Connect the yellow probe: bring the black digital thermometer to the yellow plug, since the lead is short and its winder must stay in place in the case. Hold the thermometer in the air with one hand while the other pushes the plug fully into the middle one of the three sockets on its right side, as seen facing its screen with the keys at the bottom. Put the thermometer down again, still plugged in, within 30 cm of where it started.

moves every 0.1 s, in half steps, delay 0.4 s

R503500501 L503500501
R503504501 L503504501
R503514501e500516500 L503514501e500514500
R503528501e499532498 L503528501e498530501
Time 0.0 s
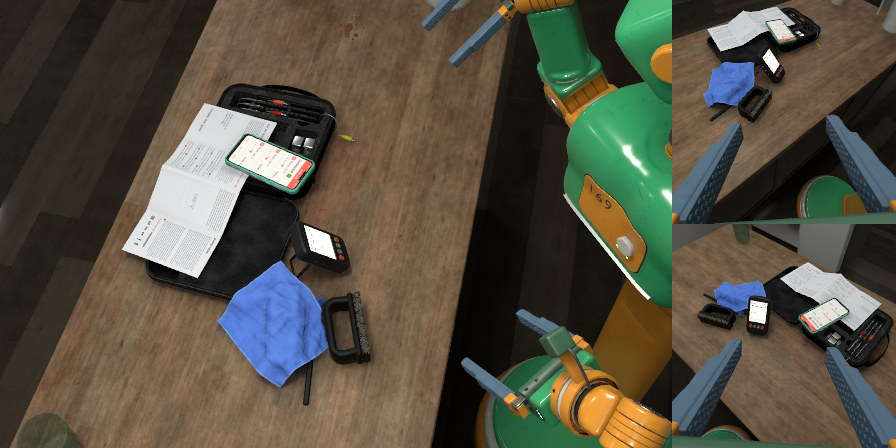C557 R525722473429563467461505592080e554670447 L534728355457558569578485561080e601725312

R503542501e500542500 L503542501e498542501
R501552502e499544503 L501552502e502548499
R501554502e497544504 L501554502e503548501
R503548501e498542501 L503546501e502544499
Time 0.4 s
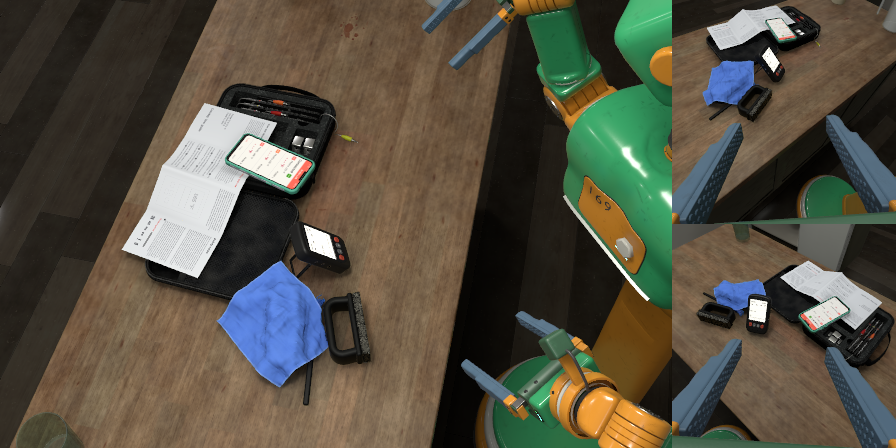C557 R526726473429563467461505592080e554674447 L534731355457558569578485561080e601728312

R503540501e499540498 L503540501e500540500
R503538501e499540498 L503538501e498540501
R503538501e499542498 L503538501e498540501
R503538501e499542498 L503538501e498540501
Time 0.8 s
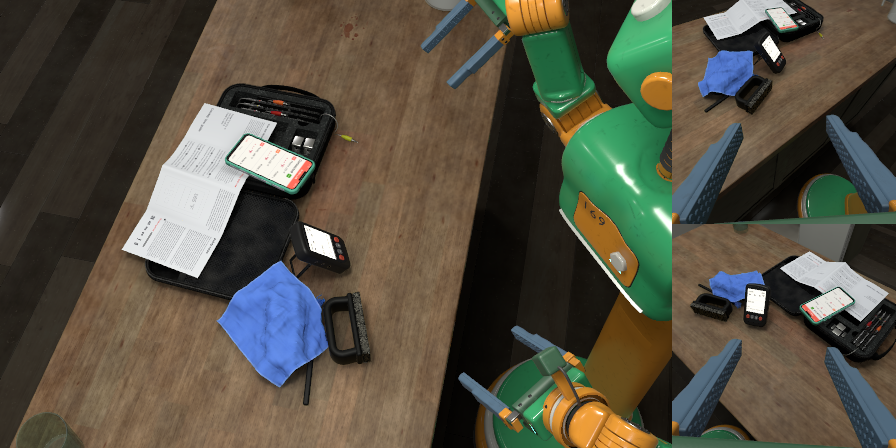C557 R525737473429562467461505592080e553683448 L534742356457558569578485561080e602738312

R503540501e499542498 L503540501e498542501
R503540501e499542498 L503540501e498540501
R503536501e501542497 L503534501e497538499
R503524501e502538495 L502524499e494532501
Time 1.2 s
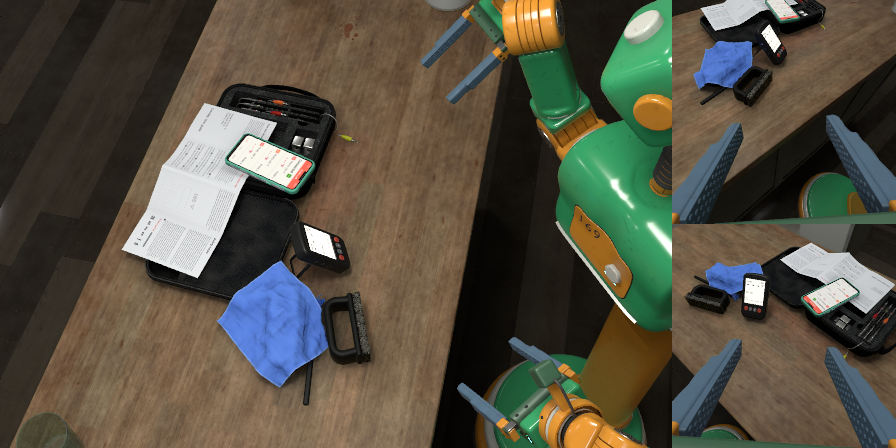C557 R526745473429562467461505592080e553692448 L534751355457558569578485561080e602747312

R503510501e502520495 L501512502
L501502502
hold
R501502502
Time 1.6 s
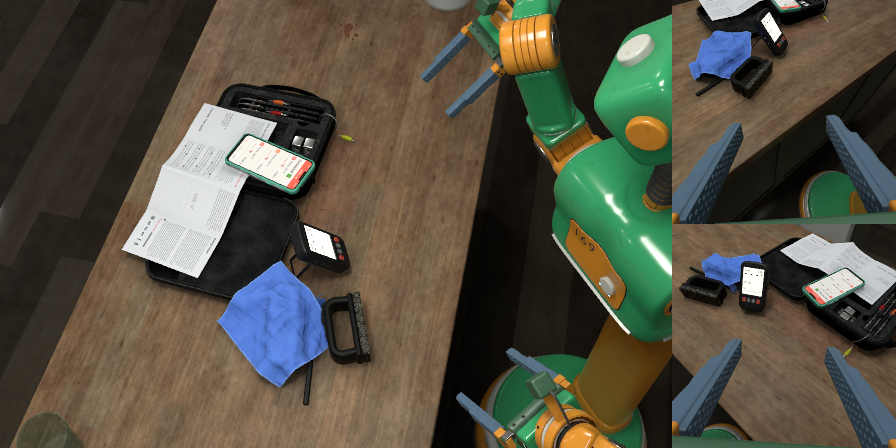C557 R526752473429563467461505592080e554701447 L534758355457558569578485561080e601755312

hold
hold
R503502501
R504504503501502497500
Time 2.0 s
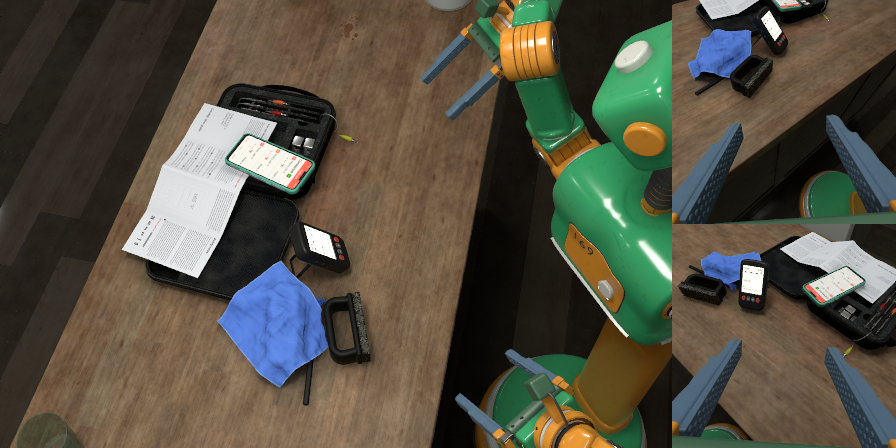C557 R526753473429563467461505592080e554701447 L534758356457558569578485561080e601755312

R507510508501504493500
R509514511503506489500
R511518515506510485500e476510495
R513524520505512481500e470512496
R517526522506514478500e469514497
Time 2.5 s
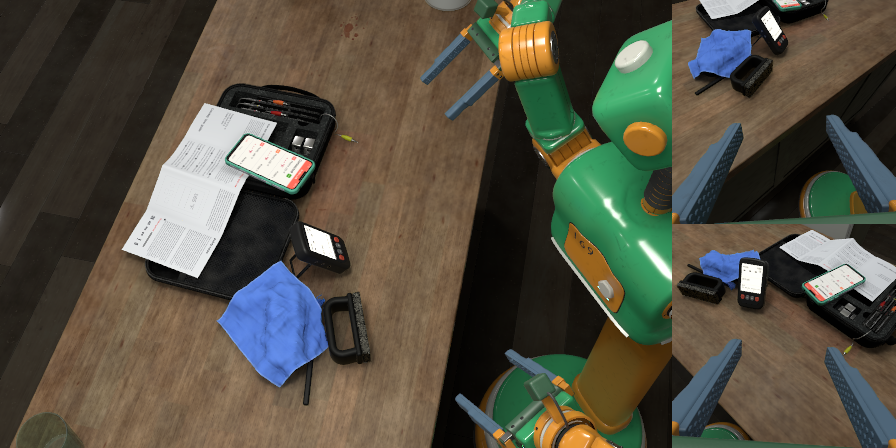C557 R526754474430564468463506593080e553701447 L534758355457558569578485561080e601755312

R523528528509516475500e468518495
R528530530509518472500e462524494
R534530536512522468500e459528493
R538526539515524466500e457532492 L503500501
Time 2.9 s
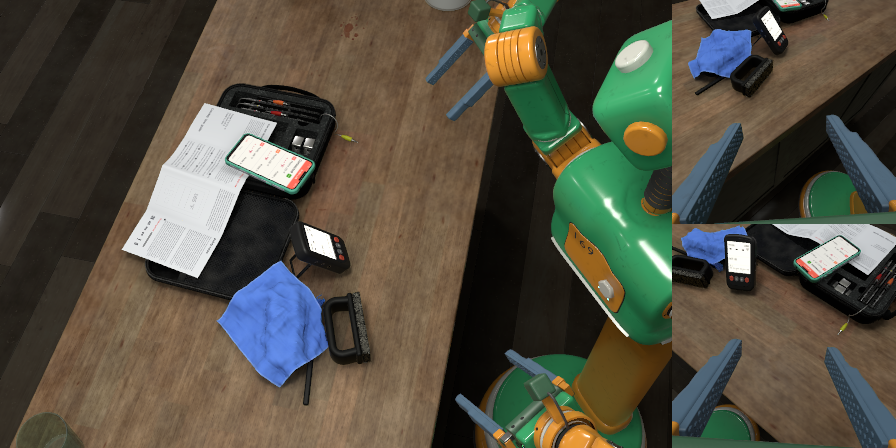C557 R528758478437574476472506596080e548704446 L534758355457558569578485561080e601755312

R546524541518524462500e455536493
R554520543521528460500e451544495
R560512546523530460500e452548497
R566500548527530458500e455554498
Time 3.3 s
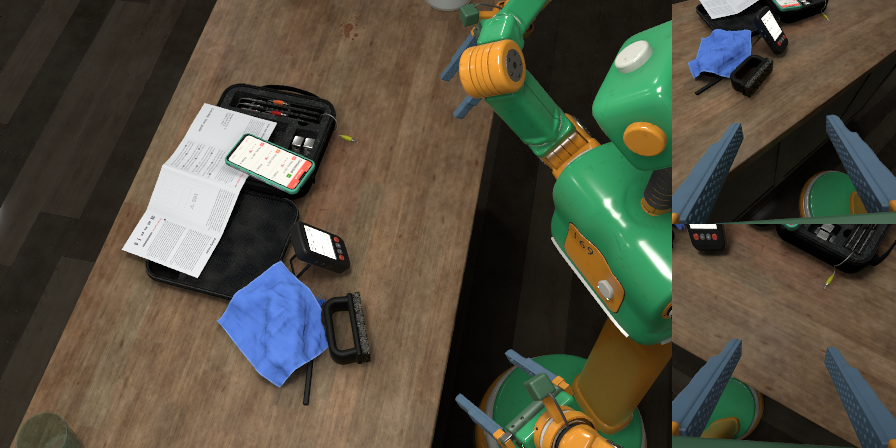C557 R534764484451587490486504599080e542707446 L534758356457558569578485561080e601755312

R570488548532532455500e456562499
R576476545535534453500e457568501
R576462542539536451500e461572504
R573444537543536450500e465578508
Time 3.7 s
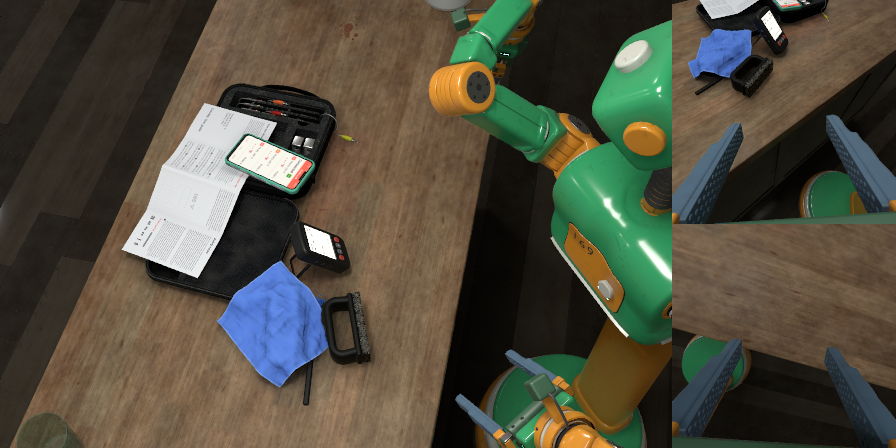C557 R547767495483597516508486599080e530719445 L534759355457558569578485561080e601755312

R569426530550534449500e471586514
R562410520556532448500e478590514
R550396507558530449500e485592515
R535382492562528447500e495592524
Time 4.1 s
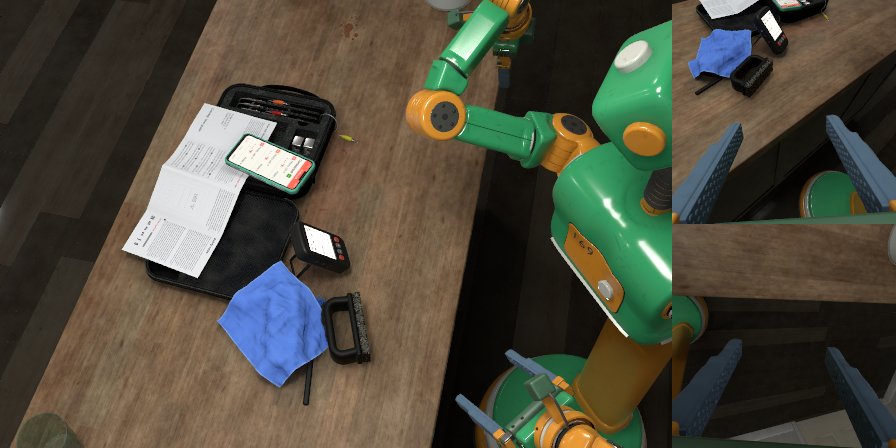C557 R563758503525587542522453585080e521734446 L534758355457558569578485561080e601755312

R517372477568526446500e504594532
R495366459573522446500e512590534
R471368440576518444500e522586536
R447378422578514443500e531582542
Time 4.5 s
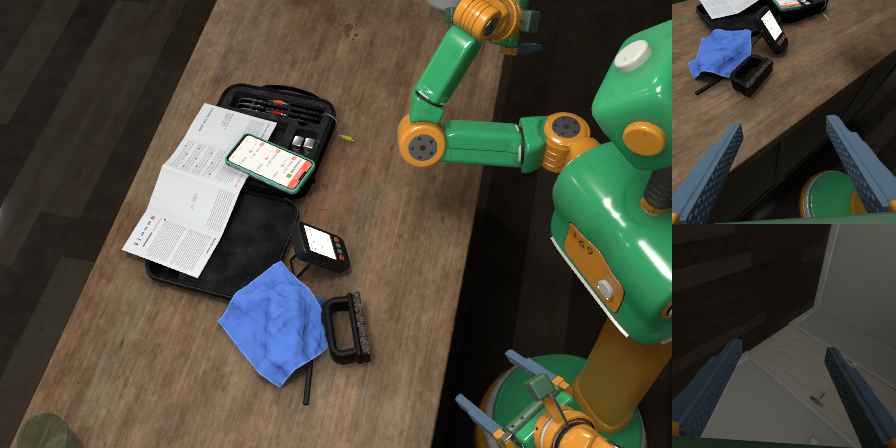C557 R573736505563546562512415552080e518753450 L534759355457558569578485561080e601755312

R424392405580508442500e538574547
R402412387580502439500e546566550
R383440373581498436500e553558553
R370474362583492435500e557548557
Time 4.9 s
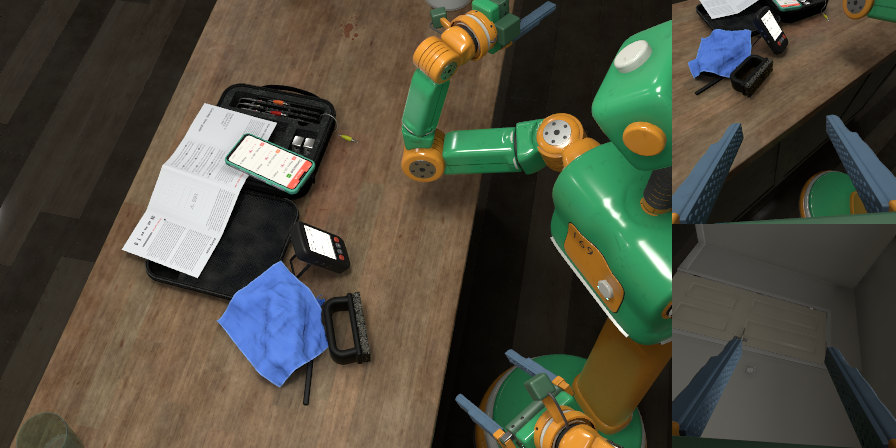C557 R566709492578481560477403499080e522771458 L534759355457558569578485561080e601755312

R365510358580488434500e559536556
R361550351580484430500e562524557
R371590348582478429500
R409610333594470443500e550502548
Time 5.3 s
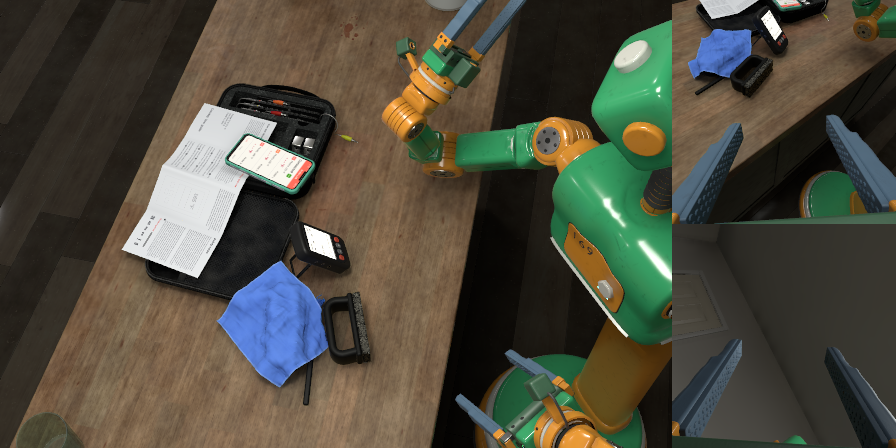C557 R545696469558426535443433453080e530781466 L534759355457558569578485561080e601755312

R460598334598464466500e526494529
R488586348596472483500e504486516
R499576375587488499500e489478513
R498574398579502511500e482470513
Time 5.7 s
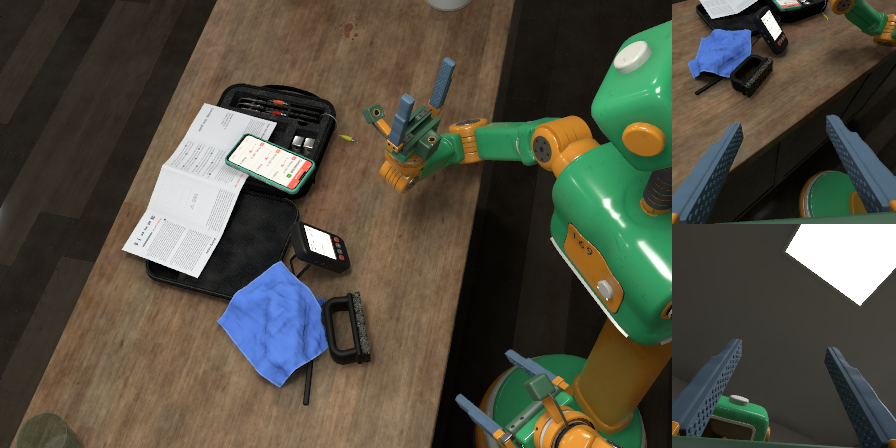C557 R515713432508403477439514422080e545787480 L534759356457558569578485561080e601755312

R491572418574514521500e477464513
R479568438568522526500e476462511
R461564455564528528500e477462508
R441558473559534527500e479462507
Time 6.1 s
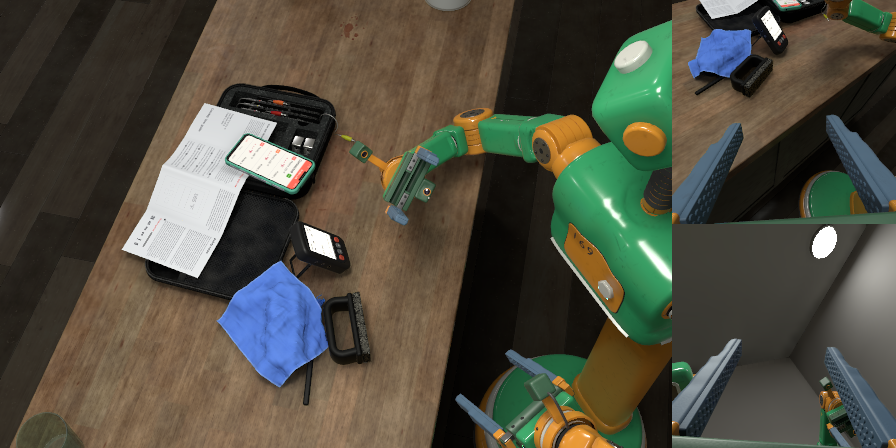C557 R513731403509436424450563441080e544784482 L534759355457558569578485561080e601755312

R424546492551540526500e482462508
R415530508544542526500e484462509
R430524514540536523500e486462508
R475544500549518514500e483464503
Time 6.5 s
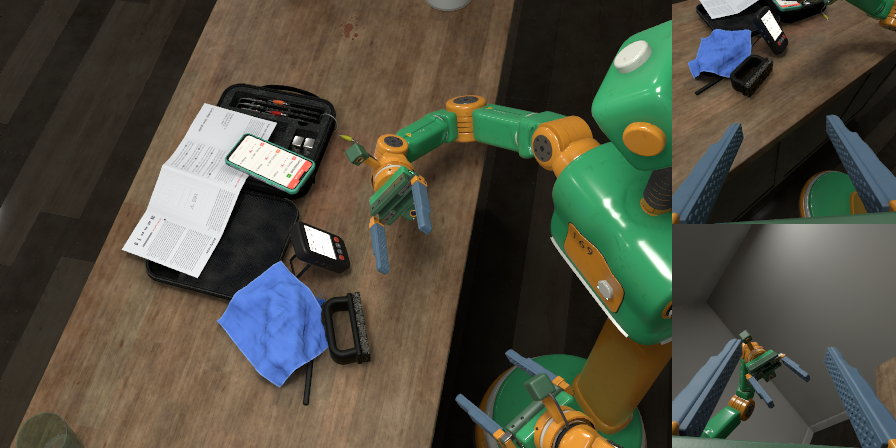C557 R505746393500478402431570484080e540777484 L534758355457558569578485561080e601755312

R525574488559500499500e481468495
R541592495565496489500e480468493
R533596514566502486500
R514588533559512487500
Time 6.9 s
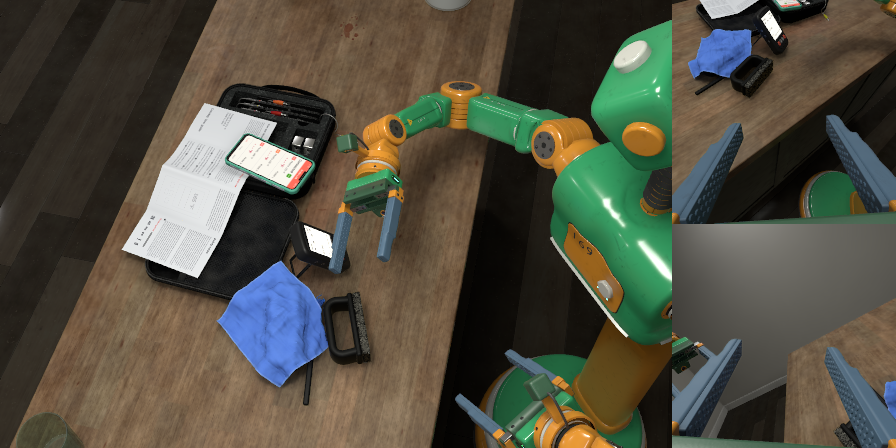C557 R492755394480511403422558522080e537769485 L534759356457558569578485561080e601755312

R498572549555520492500
R488558560552526494500e489478492
R479544565545530498500e491474496
R476532568540534503500e493478495
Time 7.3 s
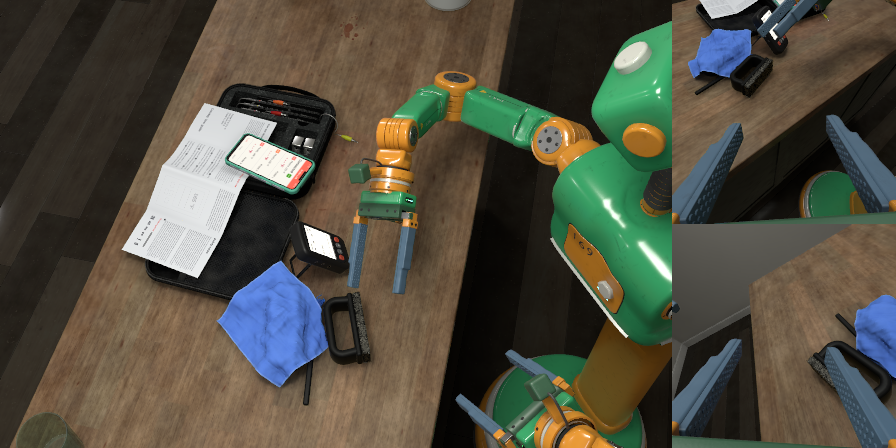C557 R498774396481554418427548549080e534763484 L534759355457558569578485561080e601755312

R475520569535536505500e494484497
R474510565529534507500e495484498
R476504559523532508500e496488497
R479496553518530508500e496486497
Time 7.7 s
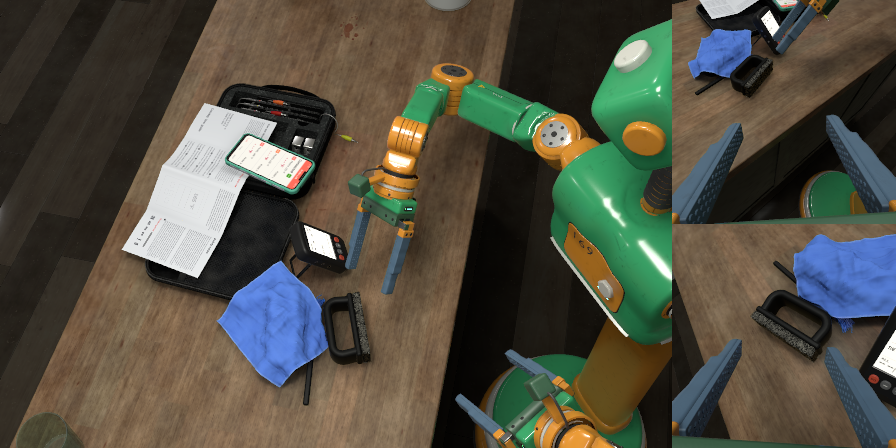C557 R494785409467578447442527577080e532758484 L534759355457558569578485561080e601755312

R484494546516526507500
R488494539513522507500
R491494533508518507500
R493494525506514506500
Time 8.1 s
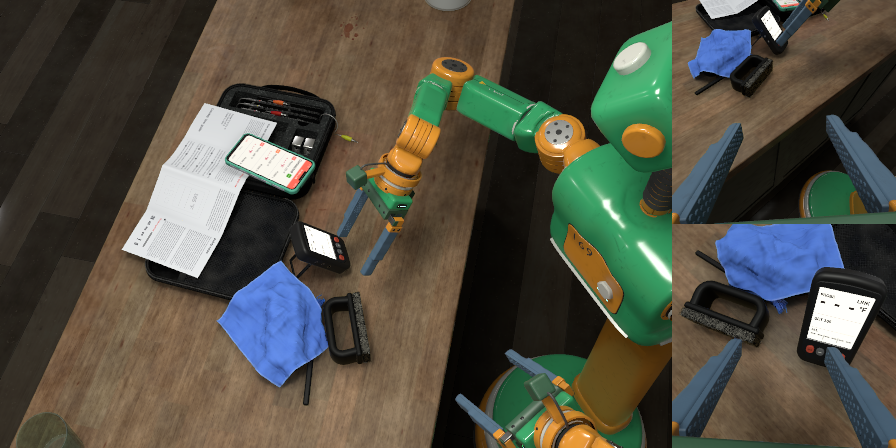C557 R488786422452583472462510592080e532755484 L534758356457558569578485561080e601755312

R497496515505510504500
R499498507
hold
hold
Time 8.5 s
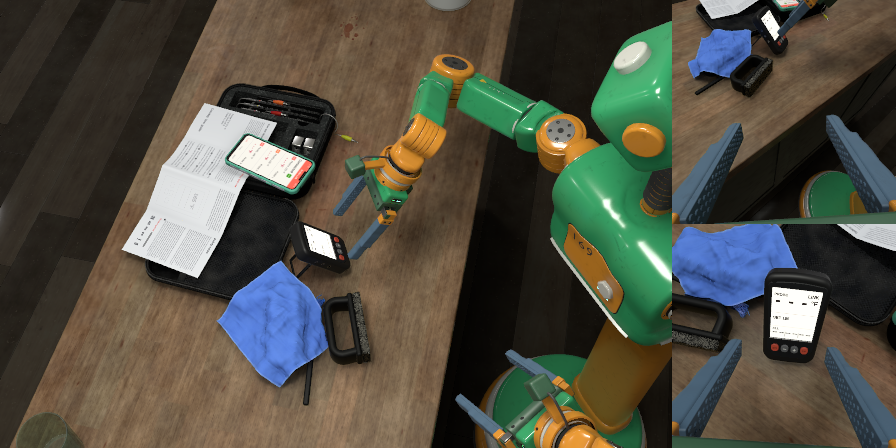C557 R485784429446582483474502596080e532754484 L534759355457558569578485561080e601755312

hold
hold
hold
R504498500
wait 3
R499506498 L499502507503500501500
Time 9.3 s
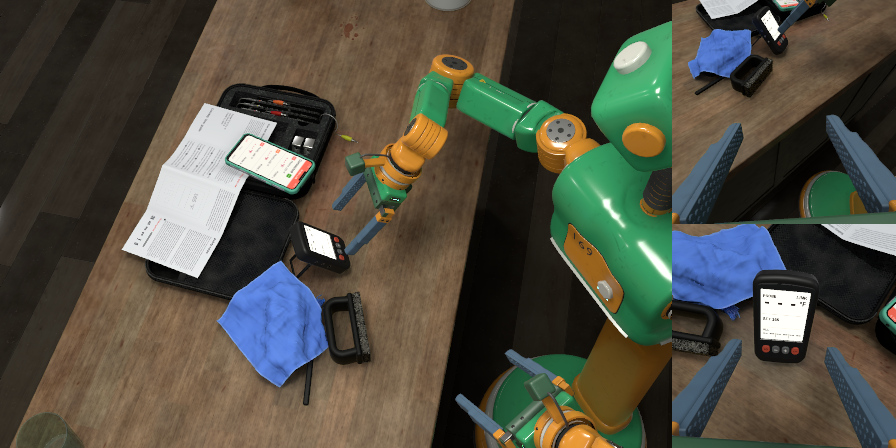C557 R485784430444582486477500597080e532754484 L534759356457558569578485561080e601755312

R494516497 L495504516504498500500
R484528495 L491506528508498498500
R478536494 L488510539512498498500
R475540493 L481514552515496498500
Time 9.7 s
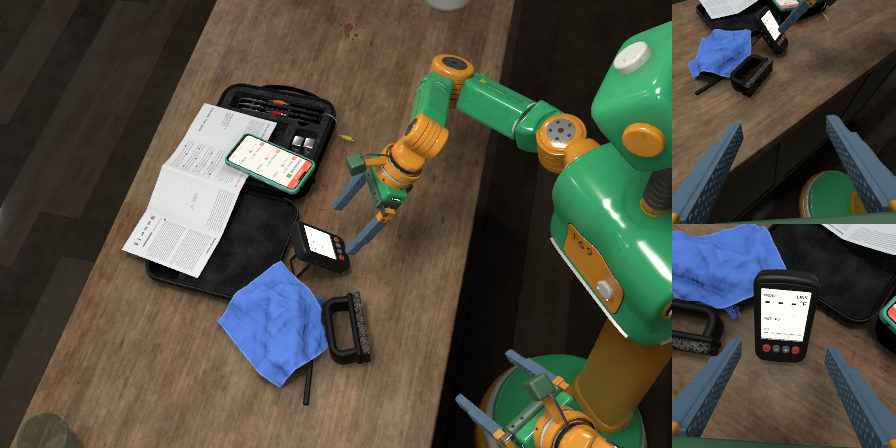C557 R485784430444582486477500597080e532754484 L534759356457557570578485561080e601756312

R475538493 L477516561520496498500
R481530495 L474518572523494496500
R486524496 L470520581526494497500
R492516498e497502495 L468520582524494498500
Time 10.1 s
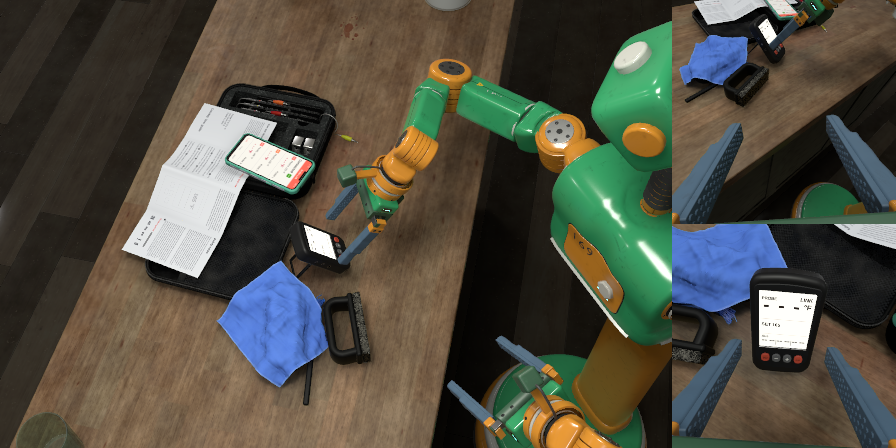C557 R480792429445582487477500597080e531757483 L531761364456552573576479561080e599758313

R496508497500498500460e497498495 L469518579524494498494
R499502498501500502460e498500497 L469518579524494498500
R502498499501500502460e497496499 L467520580524494498494
R503492501500500500490e498494501 L467520580521494497500
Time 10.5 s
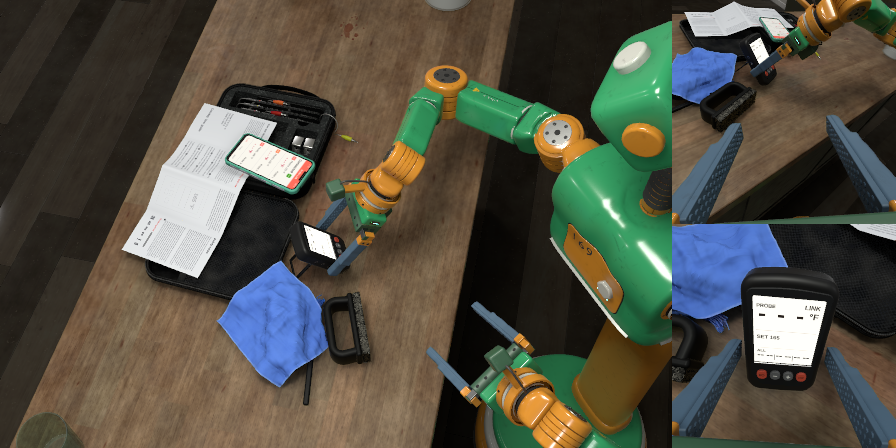C557 R477797428445582486476500597080e531759482 L525765379455542579574467559080e595763315

R506484503500500500490e501498502 L464518580519494496493
R514474508498496501490 L464518580518494499500
R521466518498492501500 L467518580518496499492
R532462533500486500500 L469518579518496499500
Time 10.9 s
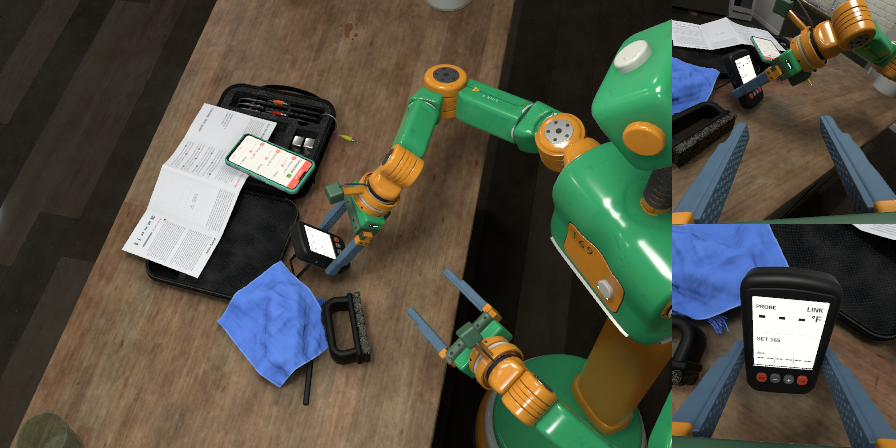C557 R476797428444582487476499597070e530758482 L516769398453527584570454555068e585772322

R540464546500480500500 L468516578517494497494
R548474560500474500500 L469516572517494497500
R553482569502470499500 L473516563515494498497
R551486566502472499500 L478514551511496499500
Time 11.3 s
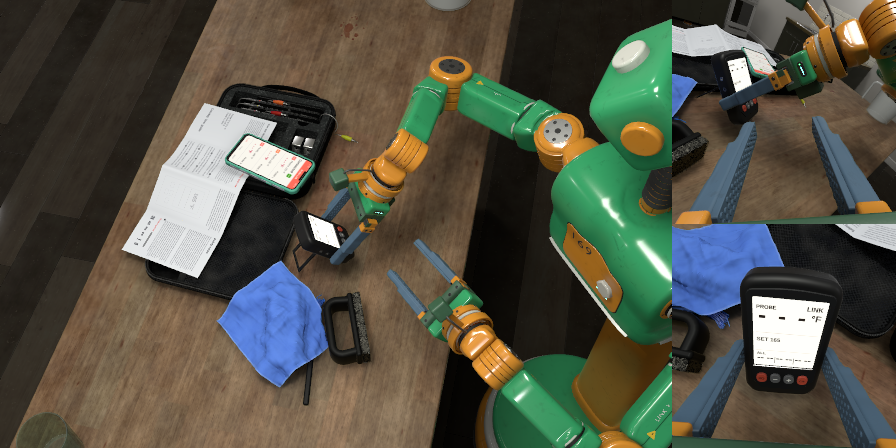C557 R480791432445582483471500596070e535755487 L508773416451517586568446550053e576777333

R544490553500476500500 L483510539509496500500
R529494536501482502500 L487506526506496499500
R520496523500488500500 L491504517504498500500
R510498510 L495504507
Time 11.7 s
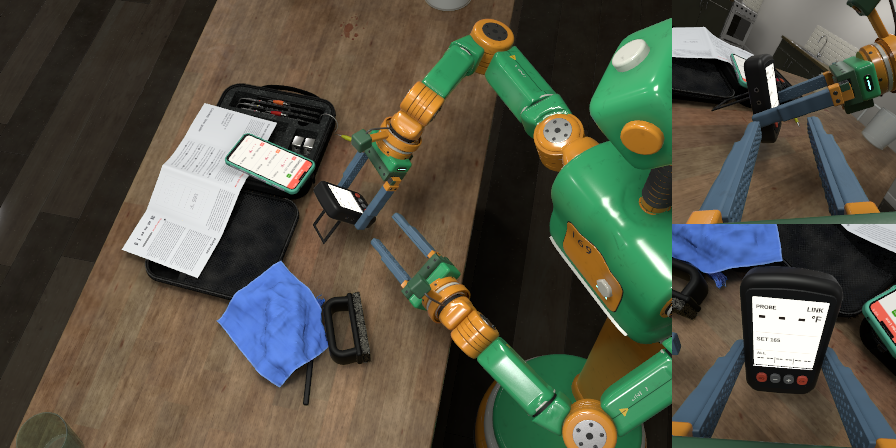C557 R490787446450582472452500588070e555747499 L502776430449508586565439545044e571781345

L500502500500500500497
L503500498500500500497
R504498500
R504498500501500502500
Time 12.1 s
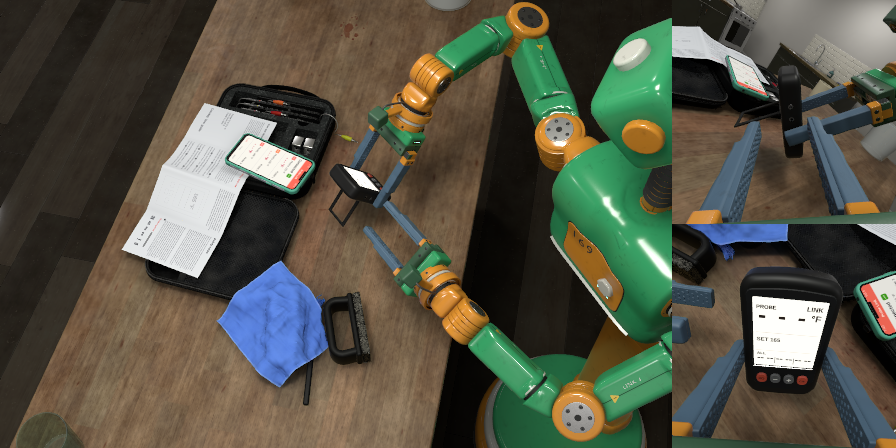C557 R494786452453582467444501583070e564745501 L499777435448505585565437543044e570783351

hold
hold
hold
hold
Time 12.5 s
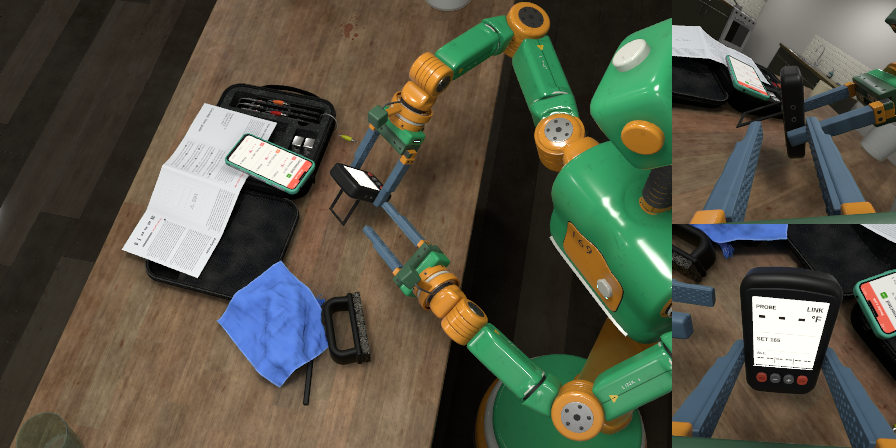C557 R494786452453582468444500583070e564745501 L499777434448505585564437543041e570783351

hold
L506496499
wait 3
L501496506
L495494516
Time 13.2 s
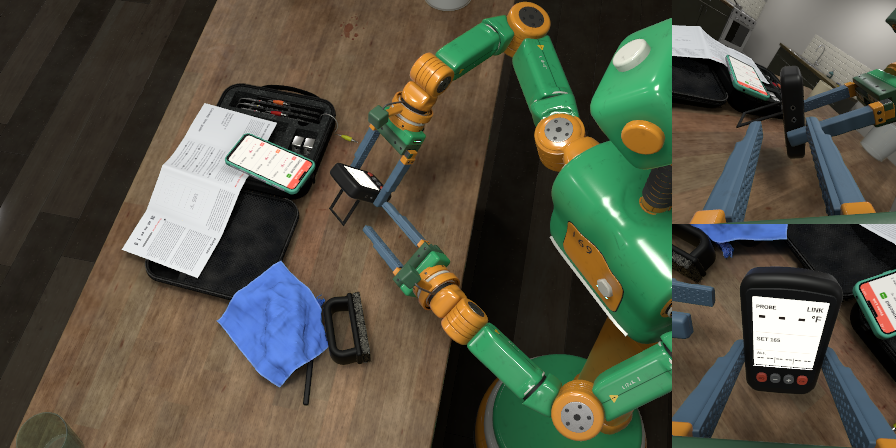C557 R494786452452582468444500583070e564744501 L500777434448505585565437544041e570783350

L489490529
L484488537
L482490538
L484494532
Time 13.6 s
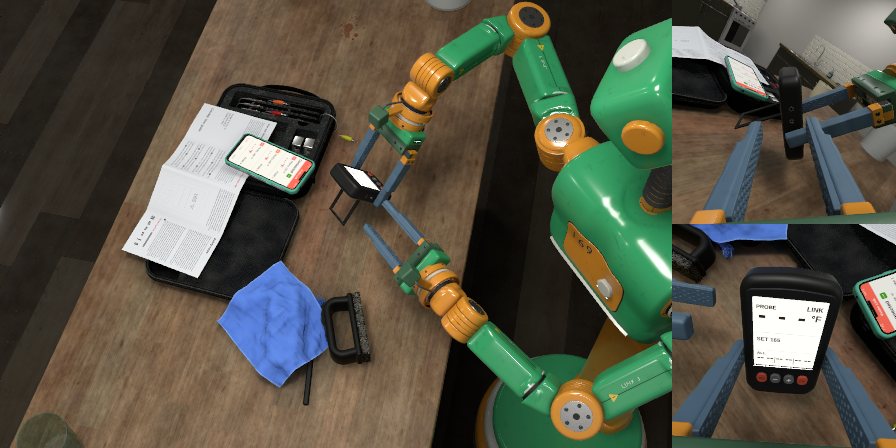C557 R494786452452582468444500583070e564744501 L499776436448505585565437543041e570782351

L489498522
L495498512
hold
hold
